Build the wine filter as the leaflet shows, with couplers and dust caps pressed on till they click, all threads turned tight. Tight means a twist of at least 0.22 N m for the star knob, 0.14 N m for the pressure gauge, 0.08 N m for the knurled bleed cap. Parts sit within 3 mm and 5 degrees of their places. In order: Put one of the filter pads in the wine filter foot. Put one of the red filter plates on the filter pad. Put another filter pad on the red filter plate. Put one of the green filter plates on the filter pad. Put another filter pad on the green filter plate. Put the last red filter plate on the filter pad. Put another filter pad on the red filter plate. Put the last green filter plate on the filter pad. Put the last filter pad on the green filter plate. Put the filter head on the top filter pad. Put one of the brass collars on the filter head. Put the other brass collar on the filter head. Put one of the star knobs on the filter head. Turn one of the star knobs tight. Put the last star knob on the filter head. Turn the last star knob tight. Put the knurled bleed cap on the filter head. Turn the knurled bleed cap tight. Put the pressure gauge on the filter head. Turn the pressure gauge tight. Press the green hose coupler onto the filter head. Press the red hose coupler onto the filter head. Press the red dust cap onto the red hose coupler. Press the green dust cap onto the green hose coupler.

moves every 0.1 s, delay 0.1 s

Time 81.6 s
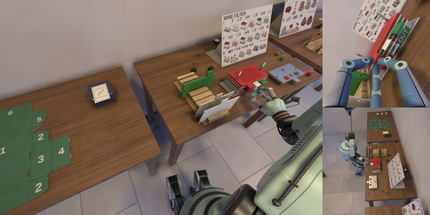C556 R626630363482511598503599490011t500485645i509508645m489507646e605543292 E490556

R476456493475497492500i504500501
R469464492475497492500
R465470491476496493500
R463473491475496493500
R463475491475496492500
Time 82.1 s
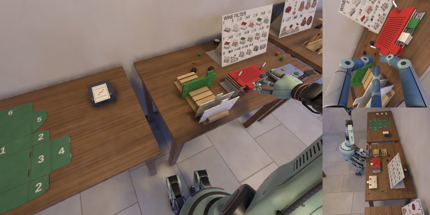C556 R613609359481553582518584449020t500482646i515509646m485509647e573515273 E490556

R462480491475496492500
R461486490474497493500
R460493490474497493500
R460499490475497493500
R458505490474496493500
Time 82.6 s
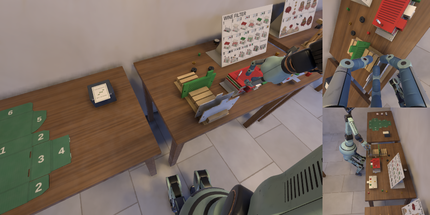C556 R592600353487587548533549419020t500482646i516509646m484509647e554508260 E490556

R459510490475497493500
R462513490477497493500
R466514491480497494500
R478518494487499496500
R489521497493499498500
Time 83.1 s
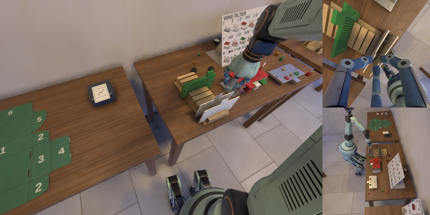C556 R571606346499600506542506409020t500482646i516509646m484509647e553509264 E490556

R497514499497499500500
R499505499
hold
R500500500
hold
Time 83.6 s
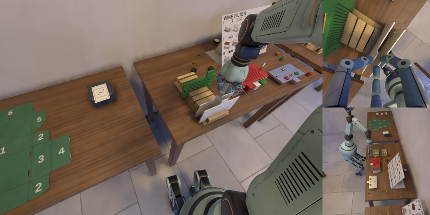C556 R568611345500600499543499410020t500482646i516509646m484509647e553511269 E490556

hold
R499508499
R499516499
R499517500
R499515500500501500500
R500509499
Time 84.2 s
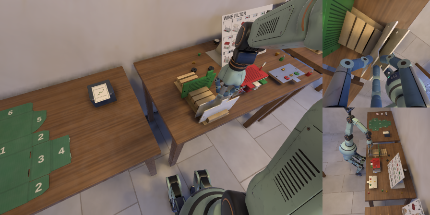C556 R568617345500600499543499410020t500482646i516509646m484509647e553512271 E490556

hold
hold
Rt500504500i496498500m505497499
hold
Rt500504500i496498500m505497500
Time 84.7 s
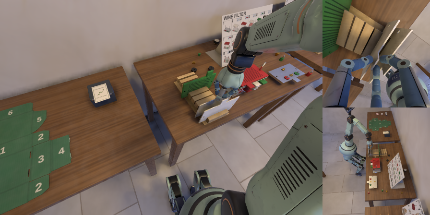C556 R568619345500600499542499409016t500484646i514508646m487508647e554512272 E490556

Rt500504500i496498500m504498500
Rt500504500i496498500m504498500
Rt500504500i496497500m504497500
Rt500499500i496497500m500499500
Ri495497500
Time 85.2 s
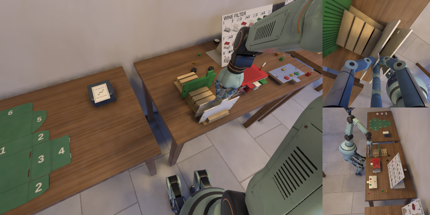C556 R568619345500600499542499409006t500488647i509506647m491506647e554512272 E490556

Ri495496499m499500499
Rt500517492i482489487m520488487
Rt500531480i468481467m535480468
Rt500539468i460477448m542476450
Rt500537469i461477449
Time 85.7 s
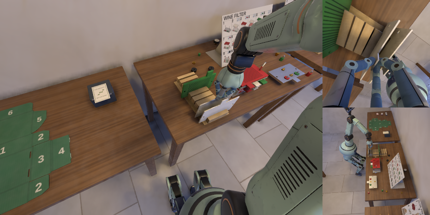C556 R568619345500600499542499409000t500490646i504504646m494504645e554512272 E490556

Ri462476450m540476452
hold
hold
R500485500
R500469501
R500459501503500501500
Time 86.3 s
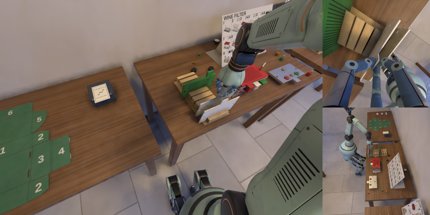C556 R568614345500600499542499409000t500491645i504504645m495504645e553511270 E490556

R502455503506500503500
R507453506511500506500
R512454511517500508500
R520459515521500510500
R527466518522500511500
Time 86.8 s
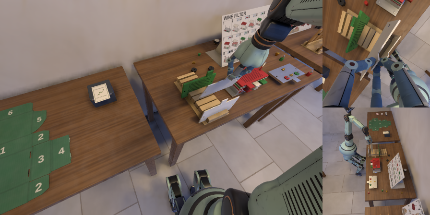C556 R571590349490598520541522412000t500491645i504504645m495504645e552508258 E490556

R535478521523500511500
R541489522523500510500
R545501521522500510500
R546510520522500510500
R546518519522500509500
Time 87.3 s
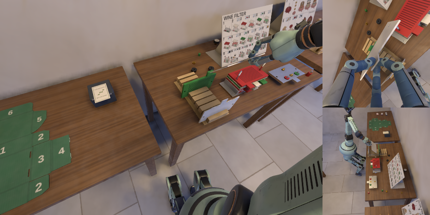C556 R592582362472577557532564430000t500491645i504504645m495504645e555508260 E490556

R545524518522500509500
R543529516522500510500
R541531515521501510500
R539534514522501510500
R537536513522501509500
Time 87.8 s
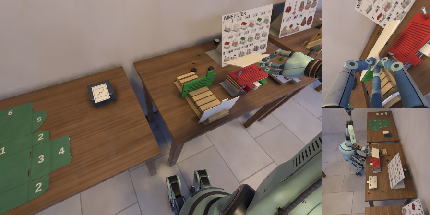C556 R615596372461542582517591461000t500491645i504504645m495504645e578518277 E490556

R536537512522501509500
R533537511521500509500
R527531510517500508500
R520524508513500506500
R510512505
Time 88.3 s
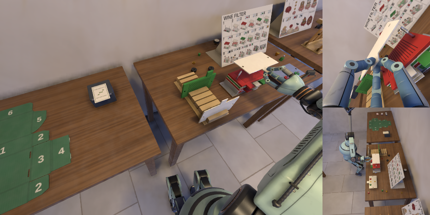C556 R633613378457504590501600496000t500491645i504504645m495504645e606544292 E490556

R502503502502501501500
R499500500
hold
hold
hold
R500506500499500499500
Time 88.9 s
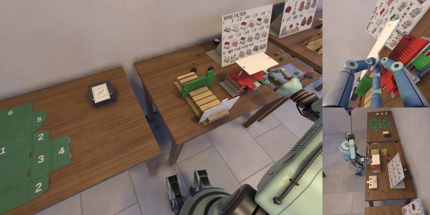C556 R634615379458500591499600500000t500491645i504504645m495504645e610550294 E490556

R501512501498499499500
R501513501498499499500
R500511500
R500509500
R500507500
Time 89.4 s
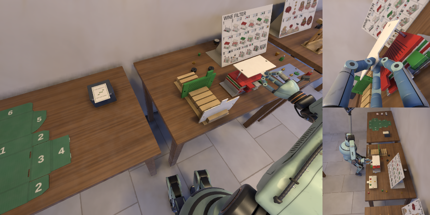C556 R635620379457502590501600498000t500491645i504504645m495504645e612553295 E490556

R500504500
hold
hold
R500508500498500499500
R501516500496500499500
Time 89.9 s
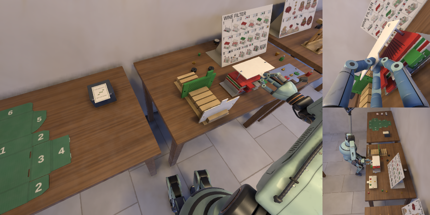C556 R635622379457503590501600498000t500491645i504504645m495504645e612554295 E490556

R501516500496501499500
R500513499496501498500
R499510499496500498500
R500508500497500499500
R501504501498500499500
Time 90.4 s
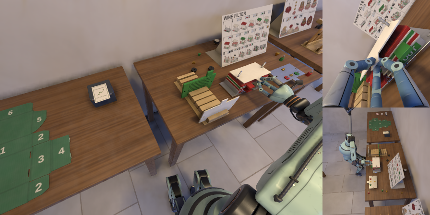C556 R635630379458510590504599490000t500491645i504504645m495504645e613556296 E490556

R500501500
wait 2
Rt500528479i467480465m533480466
Rt500511494i487492491m513492491
Rt500499500i501500500m499500500
Rt500497500i502501500m498501500
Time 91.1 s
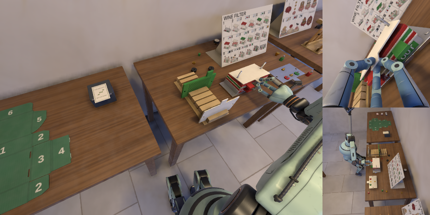C556 R635631379458512590505599489000t500490646i505504646m494504645e613556296 E490556

Rt500497500i502501500m498501500
Rt500499499i501501499
hold
hold
hold
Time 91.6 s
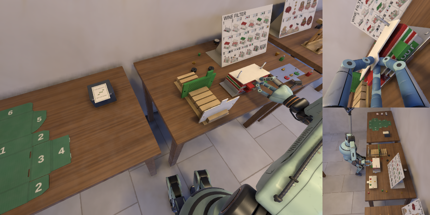C556 R635631379458512590505599489006t500486645i507506646m492506645e613556296 E490556

R502501495
R505503490
R506503488
R505502488t500494501i508504501m493503500
R506497485498500500500t500491501i512505501m490505501
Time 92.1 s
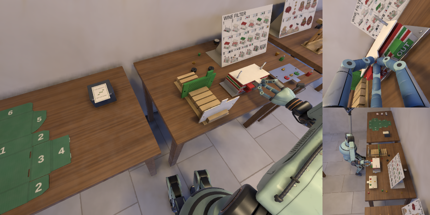C556 R637632375458512590504599489006t500486645i508506646m492506645e614556295 E490556

R507488483495500499500m490505501
R500469490487499497500
R489454499479498495500
R472452506475498494500
R459461509474498494500m499500500
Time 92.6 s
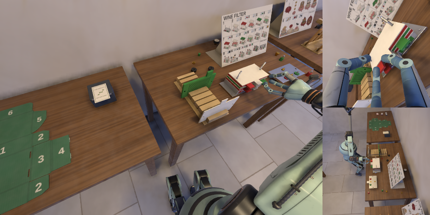C556 R635618370458535584510594466028t500478646i519511647m481511646e607541288 E490556

R452467511474499494500
R448470512473499495500
R445474512473498495500
R447481512474498494500
R445488513473499494500
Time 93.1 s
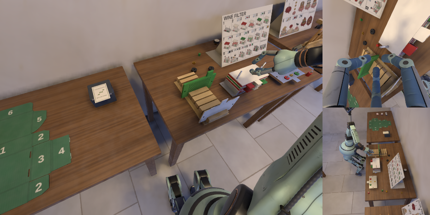C556 R607603375462575554521564426029t500478646i519511647m480511646e579521283 E490556

R444496513474499495500
R444504513475499495500
R445510512475499495500
R448513511477499496500
R453515511479499496500
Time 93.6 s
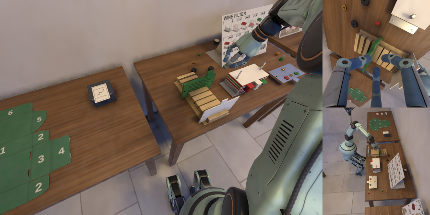C556 R577604381470595512528520406029t500478646i519511647m480511646e567524292 E490556

R469519507486499498500
R485522503493500499500
R495515500498500500500
hold
hold
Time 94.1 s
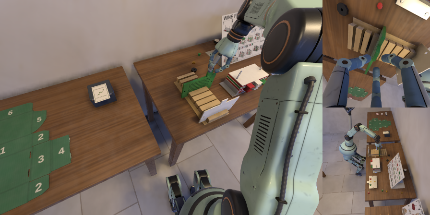C556 R565612383474596494529502404029t500478646i519511647m480511646e563533303 E490556

hold
R501507501
R501515501
R501517500
R500513500500499501500
R500507500
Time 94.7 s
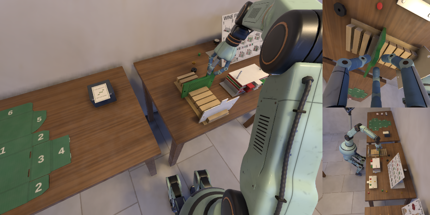C556 R565617383474596494529502404029t500478646i519511647m480511646e563534304 E490556

hold
hold
Rt500504500i496498500m504498500
hold
Rt500504500i496498500m504498500
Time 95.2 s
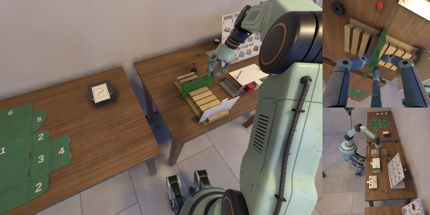C556 R565619383473596494530503405025t500480646i518510647m482510647e563535305 E490556

Rt500504500i496497500m504498500
Rt500504500i496497500m504497500
Rt500504500i495497500m504497500
Rt500499500i495498500m505497500
Ri495498500m505496499
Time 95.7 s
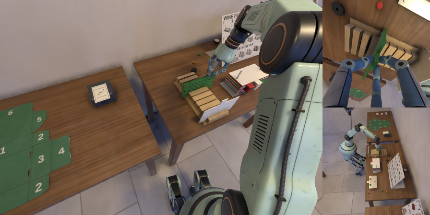C556 R565619383473596494530503405015t500484647i512507647m486509647e563535305 E490556

Ri495497500m506496499
Ri495497500m505496499
Ri495497500m505496500
Ri499499499m505496499
Rt500509497i489493493m510493494
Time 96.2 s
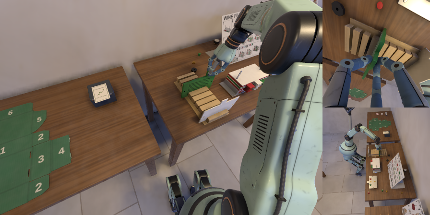C556 R565619383473596494530503405008t500481647i506504648m492505648e563535305 E490556

Rt500525487i471483475m527483476
Rt500536474i460477454m538477455
Rt500538470i458476446m540476448
Rt500538470
Rt500537471m539475450
Rt500537472
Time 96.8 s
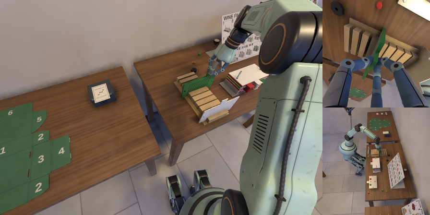C556 R565619383473596494530502405002t500484645i505503646m496505645e563535305 E490556

hold
hold
R500484501
R501469501502501500500
R506464500505501502500
R513466500509500505500
